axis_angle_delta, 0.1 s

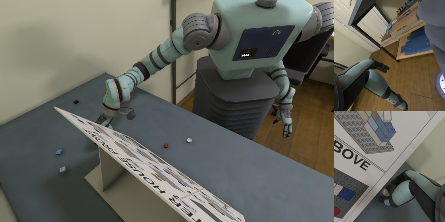R 312 -613 813, 0 0 -100, 48 -88 0, 11, tips 13 23 104, 13 57 105, 5 37 62. L 174 250 571, -1 0 -100, -100 0 1, 81, tips 13 10 103, 18 -89 104, 3 -90 105. Base. Camera 692 -418 1286, -73 6 -68, 12 99 -4

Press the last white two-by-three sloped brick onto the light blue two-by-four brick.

right position: 0.0 0.0 0.0; gripper: 0.6; thumb: 0.0 0.4 0.0; index: 0.0 -0.4 0.0; middle: 0.0 0.0 0.0
left position: 0.0 0.0 0.0; rotation: -0.02 -1.00 -0.05 0.1
base: 0.0 0.0 0.0
